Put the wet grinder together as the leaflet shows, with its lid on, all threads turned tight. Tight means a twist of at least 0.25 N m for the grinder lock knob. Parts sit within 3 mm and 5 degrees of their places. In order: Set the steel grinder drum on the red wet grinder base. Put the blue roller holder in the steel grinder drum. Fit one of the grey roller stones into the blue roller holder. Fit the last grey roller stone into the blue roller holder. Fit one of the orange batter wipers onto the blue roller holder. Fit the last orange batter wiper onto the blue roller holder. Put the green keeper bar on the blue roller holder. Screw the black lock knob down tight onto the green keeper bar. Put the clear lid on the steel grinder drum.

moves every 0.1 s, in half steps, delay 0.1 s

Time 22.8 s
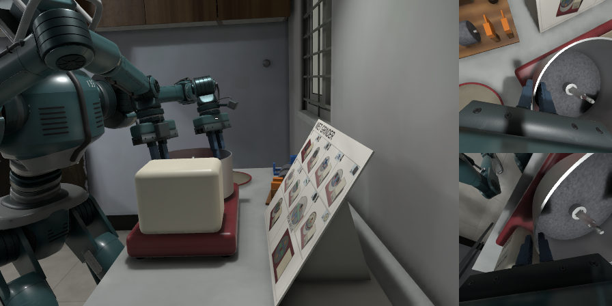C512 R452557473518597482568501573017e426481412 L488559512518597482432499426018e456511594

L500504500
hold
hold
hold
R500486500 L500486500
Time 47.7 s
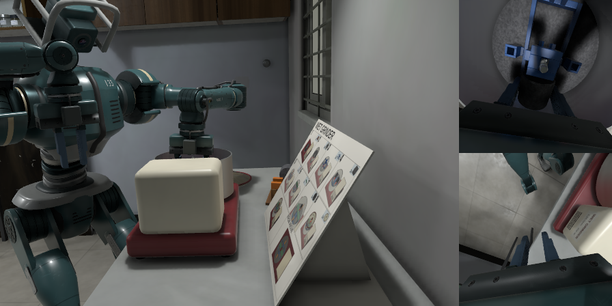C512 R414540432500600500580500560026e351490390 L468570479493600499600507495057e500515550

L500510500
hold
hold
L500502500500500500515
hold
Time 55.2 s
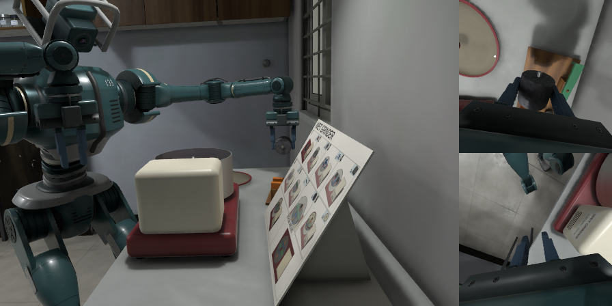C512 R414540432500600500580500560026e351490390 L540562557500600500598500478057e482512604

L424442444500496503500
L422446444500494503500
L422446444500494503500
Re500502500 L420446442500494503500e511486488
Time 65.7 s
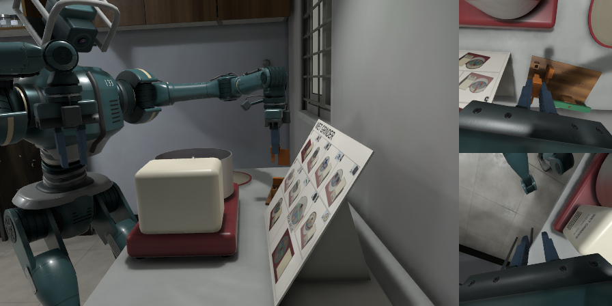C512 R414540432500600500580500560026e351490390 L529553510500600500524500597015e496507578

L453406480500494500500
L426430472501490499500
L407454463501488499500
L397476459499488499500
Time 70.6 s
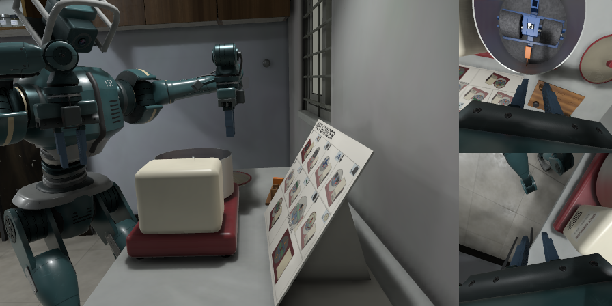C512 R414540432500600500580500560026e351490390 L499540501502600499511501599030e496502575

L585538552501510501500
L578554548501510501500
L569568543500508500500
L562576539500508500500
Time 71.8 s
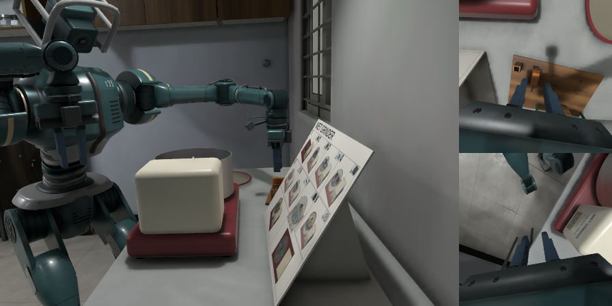C512 R414540432500600500580500560026e351491390 L532573522500600500524500597033e493513587

hold
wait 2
L501510499
L501522499
L500538497
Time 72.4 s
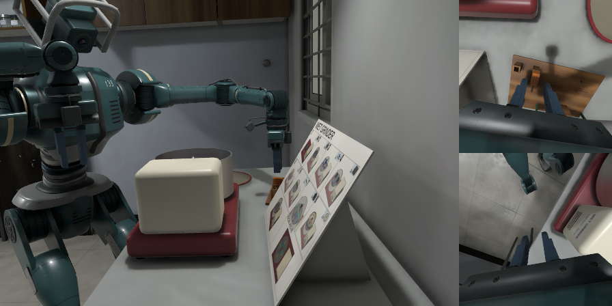C512 R414540432500600500580500560026e351491390 L532574522500600500524500597033e493514587

L500544497
L501540499
L501530499
L500516500
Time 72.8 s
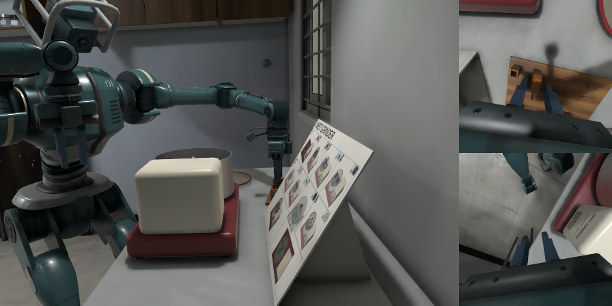C512 R414540432500600500580500560026e351491390 L532582522500600500524500597033e493516586

hold
hold
L500500500500500500467
hold
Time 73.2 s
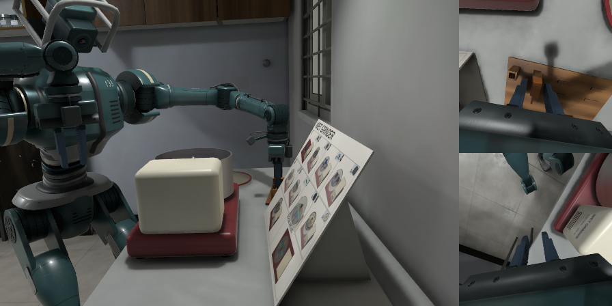C512 R414540432500600500580500560026e351491390 L532584522500600500524500597033e493517585

hold
hold
hold
hold
L500484500
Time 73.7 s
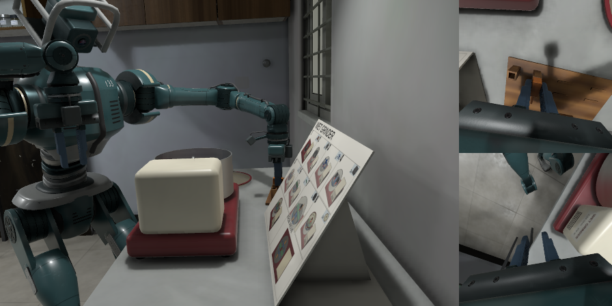C512 R414540432500600500580500560026e351491390 L532584522500600500524500597018e493517585

L500466500
L499436499
L494414498499506501500
L481398494500522500500
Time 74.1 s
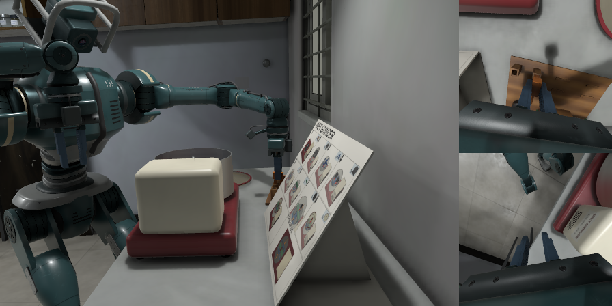C512 R414540432500600500580500560026e351491390 L532578522500600500524500597015e493515586

L464398489500538500500e496468507
L450408485500554500500e497468503
L441420479500564500500
L435428477500570500500
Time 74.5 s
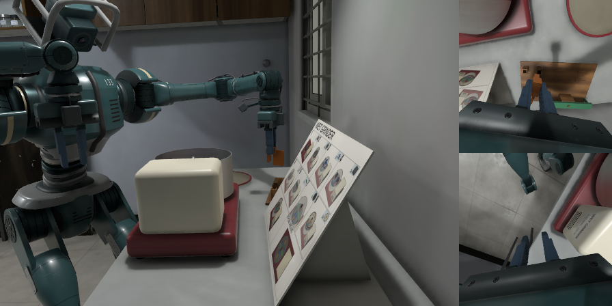C512 R414540432500600500580500560026e351490390 L525557519500600499547500588015e493509587

L436428475500570500500
L438434477500570500500
L436440478500570500500
L435450477500570500500
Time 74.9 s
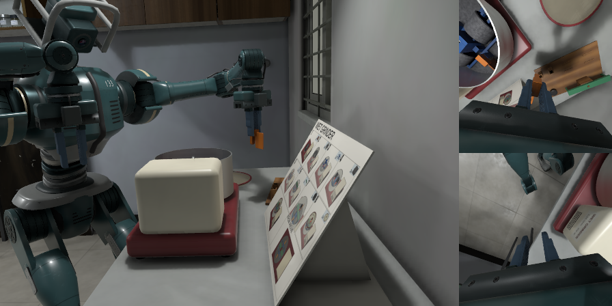C512 R414540432500600500580500560026e351491390 L512542514500600499584500554015e493505586

L438462477500568500500e506482481
L438480477499568501500e505484483
L436494478499570501500
L438500477500568500500
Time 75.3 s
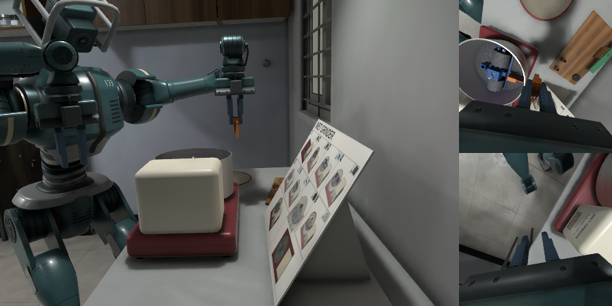C512 R414540432500600500580500560026e351490390 L498533510500600499600500506015e494501582

L438500477500568500500
L435500477499570501500
L436500478499570501500
L438500477500570500500
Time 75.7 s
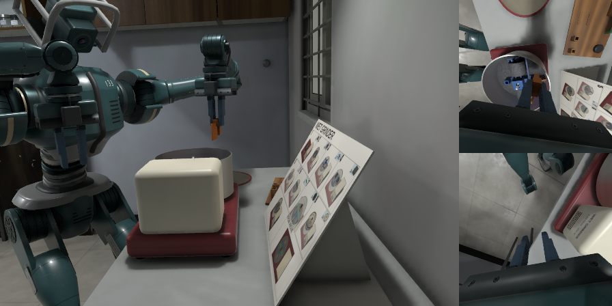C512 R414540432500600500580500560026e351490390 L485533505499600499590501457015e496501577

L438502477501568501500e509490460
L436500478501568501500
L438500480499568501500
L439502478499568501500e504490453
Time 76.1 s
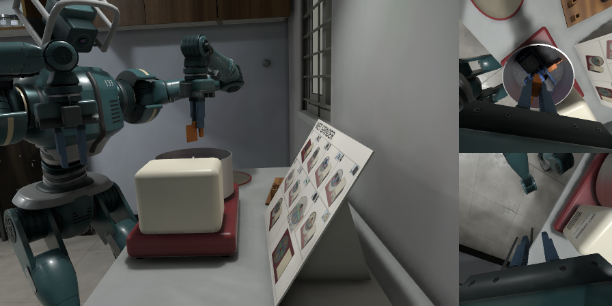C512 R414540432500600500580500560026e351490390 L472533500498600500557501418015e498500568

L438510477499568501500e501482453
L441532479500564500500e503494454
L451556483500556500500e504518456
L472580489501534501500e507538474
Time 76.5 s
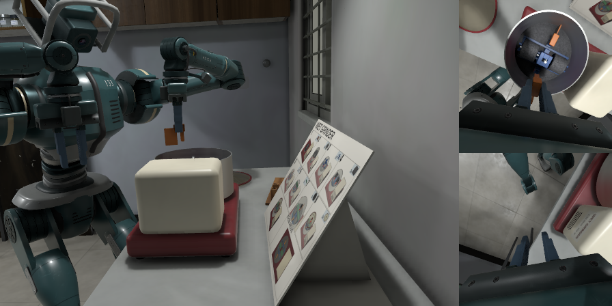C512 R414540432500600500580500560026e351490390 L459536495498600501512501401015e499498558

L490588496
L499572499499502501500
L500542500
L500520500
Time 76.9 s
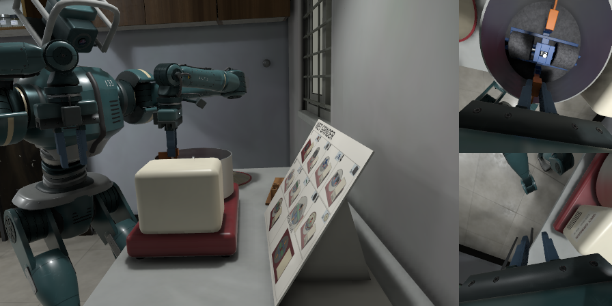C512 R414540432500600500580500560026e351490390 L455553494497600502496502400015e500506554

L500510500
hold
hold
hold
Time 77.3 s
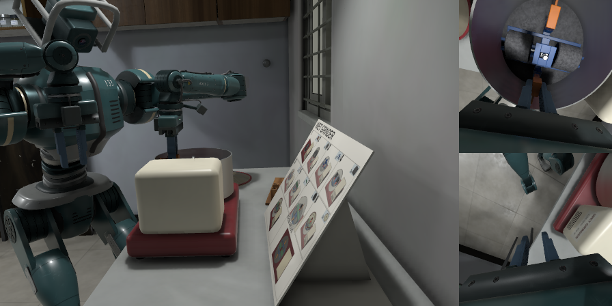C512 R414540432500600500580500560026e351490390 L455556494497600501496501400015e500508555

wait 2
L497506497500498500500
L496514496
L496520496
L499524499499500501500
L500528500
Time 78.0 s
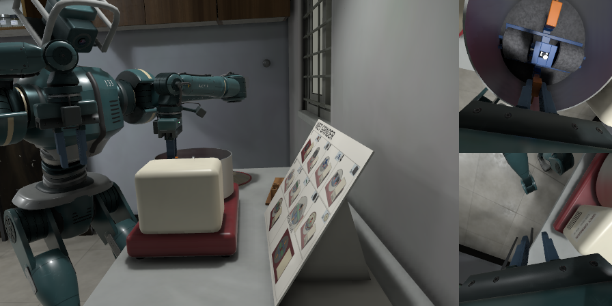C512 R414540432500600500580500560026e351490390 L454558493497600501497501400015e500509554

L500532500
L500530500
L500522500
L500512500
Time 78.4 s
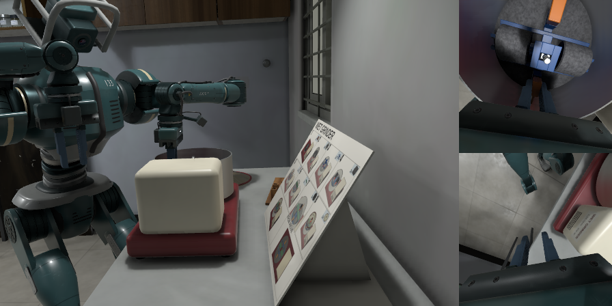C512 R414540432500600500580500560026e351490390 L454564493496600501497501400015e500513554

hold
hold
L500502500501500501515
hold
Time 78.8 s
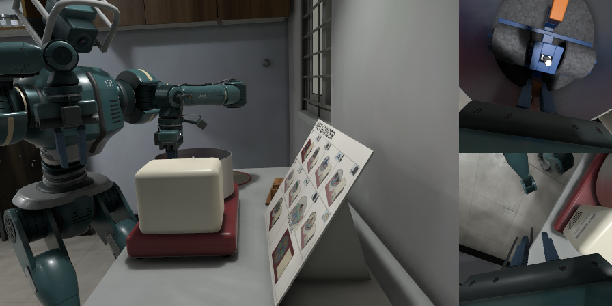C512 R414540432500600500580500560026e351490390 L454566493496600501497501400015e500513554

hold
hold
hold
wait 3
L500484500
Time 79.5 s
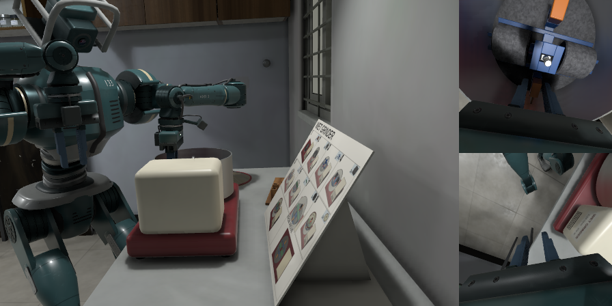C512 R414540432500600500580500560026e351490390 L454566493496600501497501400030e500514554

L500464500
L500436500
L501412501500498500500e499448501
L517400507500494500500
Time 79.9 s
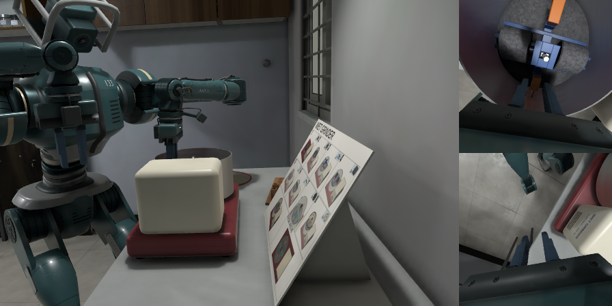C512 R414540432500600500580500560026e351490390 L454559493496600501497501400030e500510554

L538408515501486499503
L568442526500476500500
L596474534500466500503
L607494539500462500500
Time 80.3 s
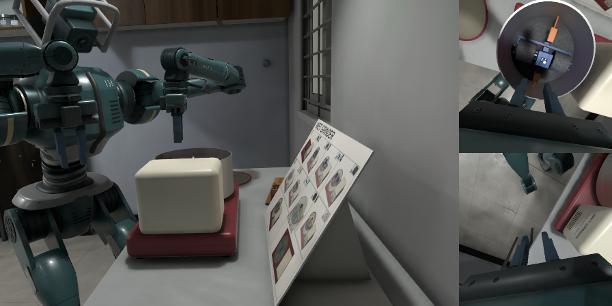C512 R414540432500600500580500560026e351491390 L462541496496600501507501400033e499501561

L607498539500462497500
L609500540500462497500e483504568
L610502539500462497504
L610504539500462497500
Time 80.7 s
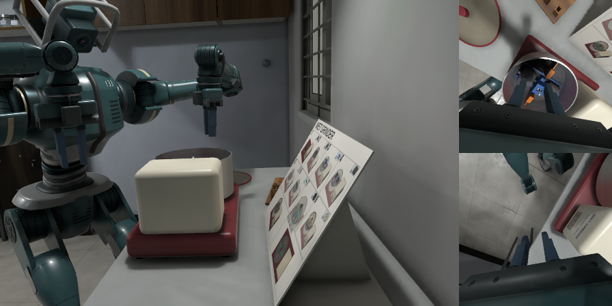C512 R414540432500600500580500560026e351490390 L484540505497600500534501406036e496504577

L607508539501462499500
L606516538501462499500
L606526538500462497500
L604536536500464497500
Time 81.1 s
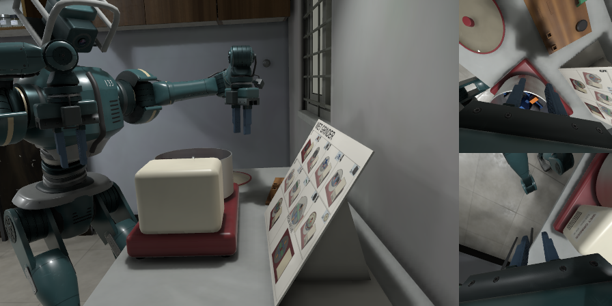C512 R414540432500600500580500560026e351490390 L507542513497600499558501419040e494506585

L601542537501464499503
L598548534501466499500
L598550534500466497500
L598552534500466497500e506508484
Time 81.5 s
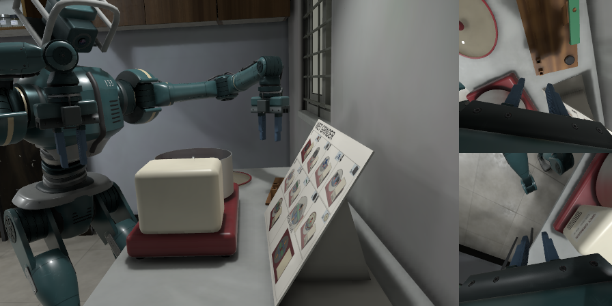C512 R414540432500600500580500560026e351490390 L528550521498600499578501437043e493509586

L598552534500466497500e511506475
L600552532501466496500e513508464
L597552530501468499500
L590552529501470499500
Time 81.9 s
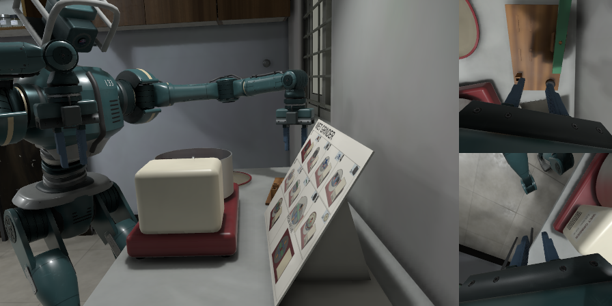C512 R414540432500600500580500560026e351490390 L549561529499600499591500458043e495511581

L578552524500472497500
L548544513500482497500
L520534502
L505522497
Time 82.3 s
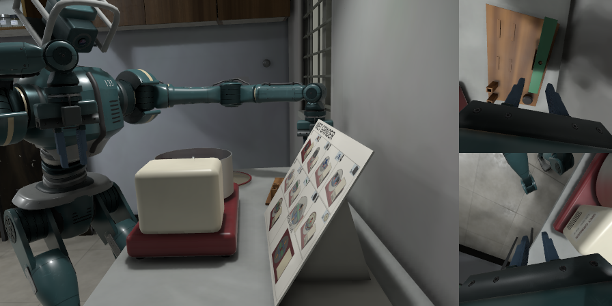C512 R414540432500600500580500560026e351490390 L564571534499600500597501476043e498514571

hold
L500504497
hold
hold
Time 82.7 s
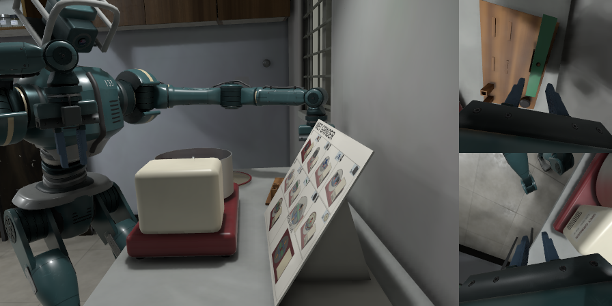C512 R414540432500600500580500560026e351490390 L565574534500600500597500476043e498516570

hold
L500512497
L497526495
L497542492
L498550493
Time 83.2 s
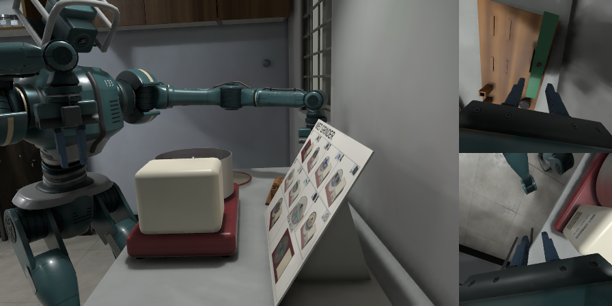C512 R414540432500600500580500560026e351490390 L564577534500600500597500476043e498517570

L498546496
L500532500
L500516500
hold
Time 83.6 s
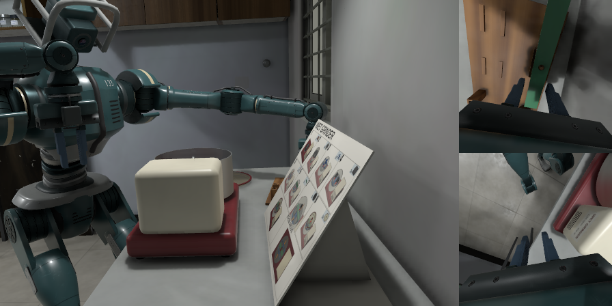C512 R414540432500600500580500560026e351490390 L564586533500600500597500476043e498521568

hold
L500500500501500499468
hold
L500500500500500500500
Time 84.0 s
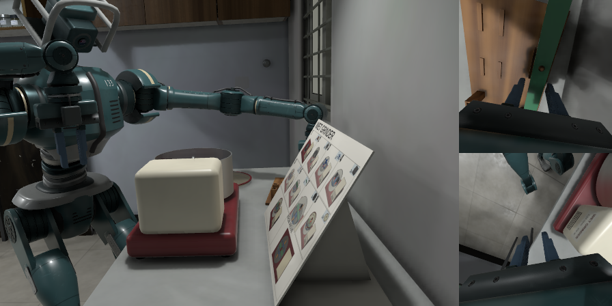C512 R414540432500600500580500560026e351490390 L564587533500600500597500476038e498521568

hold
hold
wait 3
L500484500
L500466500
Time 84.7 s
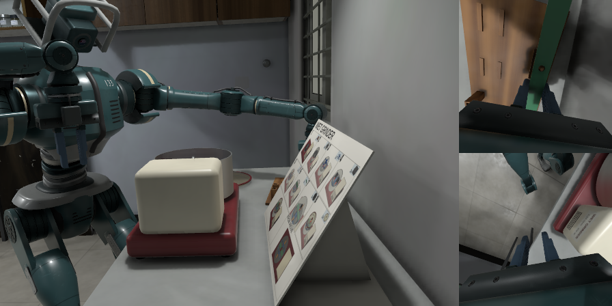C512 R414540432500600500580500560026e351490390 L564587533500600500597500476025e498521568

L496436499e501466514
L486416495
L461410481500498500500
L439420470501496501500
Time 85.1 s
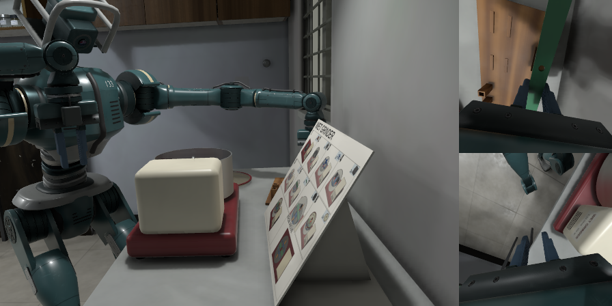C512 R414540432500600500580500560026e351491390 L563575532501600500597499476025e498515571

L421434459500494503500
L412446454500494503500
L406452452499494501500
L408452450499494501500
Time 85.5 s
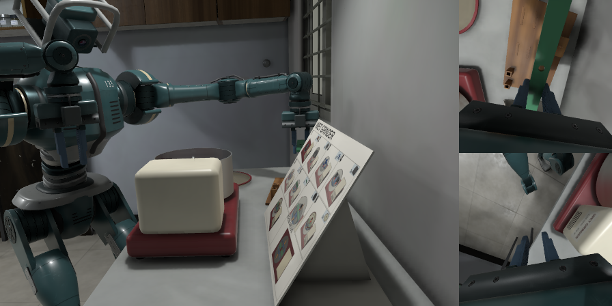C512 R414540432500600500580500560026e351491390 L548560524501600500598499480025e496511579

L409452451
L408452450500496503500e500478497
L405452450500494503500e503476487
L406454452500494503500
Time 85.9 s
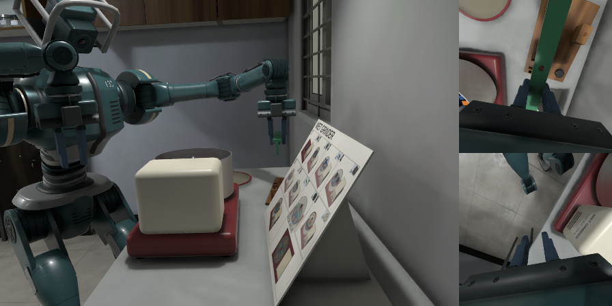C512 R414540432500600500580500560026e351491390 L529550514501600500599499483025e495508581

L406460449501494501500
L405462448501494501500
L402468448500494503500
L401474449499494501500
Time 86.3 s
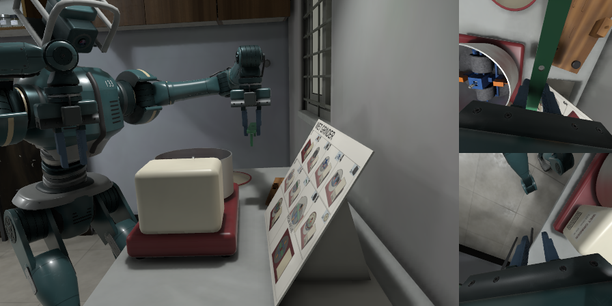C512 R414540432500600500580500560026e351491390 L509541504501600501599499488025e497504576

L402480448499494501500
L401484446e506474442
L401486446501494501500e506476436
L402490448501494501500e503478428
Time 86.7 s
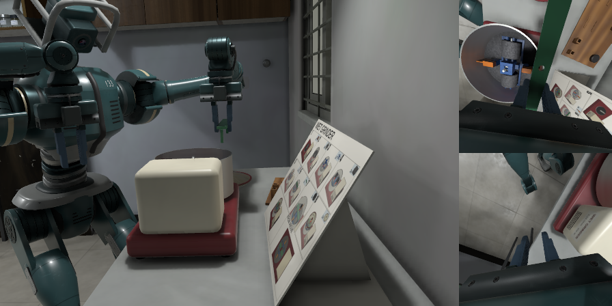C512 R414540432500600500580500560026e351490390 L488536493500600500600500492025e498500565

L412506454499494501500
L430530464499496501500
L460562478
L487584491
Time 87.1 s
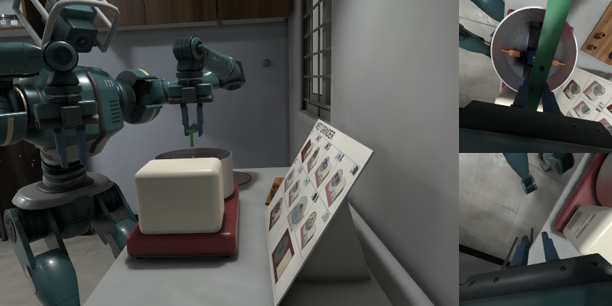C512 R414540432500600500580500560026e351490390 L470537484500600500600500496025e499498552

L499572499
L501544501
L500520500
L500508500
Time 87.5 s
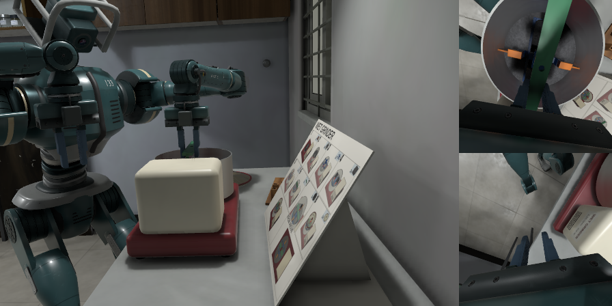C512 R414540432500600500580500560026e351490390 L468551482500600500600500496025e499505551

L500502500
hold
hold
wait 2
L504506501501498499500
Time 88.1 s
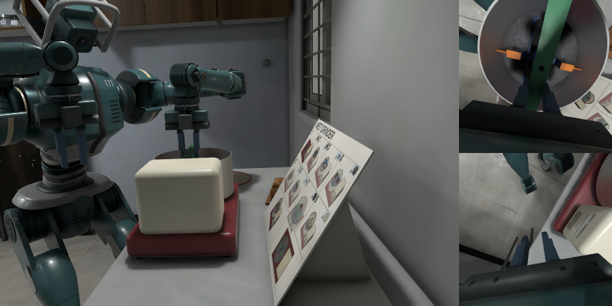C512 R414540432500600500580500560026e351490390 L468553482500600500600500496025e499506551

L506514500500498497500
L504520501
L501522501
L500522500
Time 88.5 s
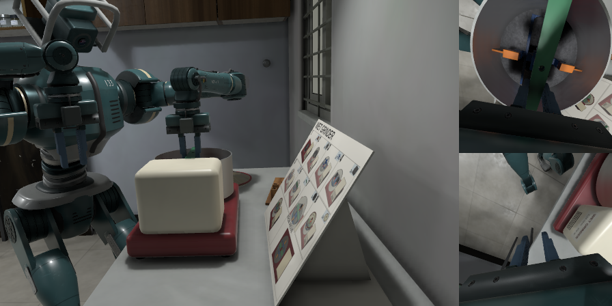C512 R414540432500600500580500560026e351490390 L469556483501600500600499497025e500507551

L500522500
L500516500
L499510501500502500500
L500506500500504500500e500498500
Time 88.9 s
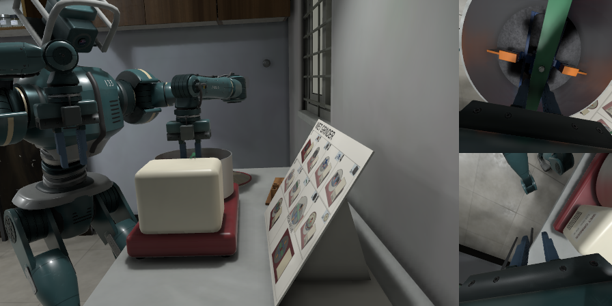C512 R414540432500600500580500560026e351490390 L469560483501600500600499497025e500509551

L499506499500504500500e500494500
L500506500
L500506500500502500500
L500502500
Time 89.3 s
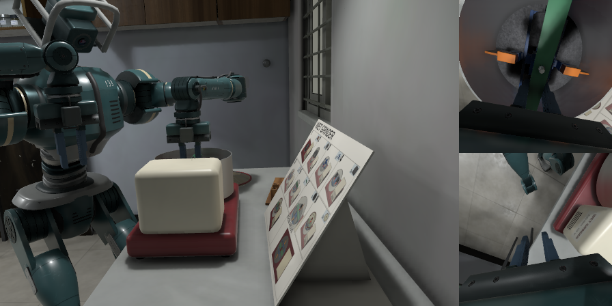C512 R414540432500600500580500560026e351491390 L469561483501600500600499494025e500509551

hold
hold
L500502500500500500517
hold
hold
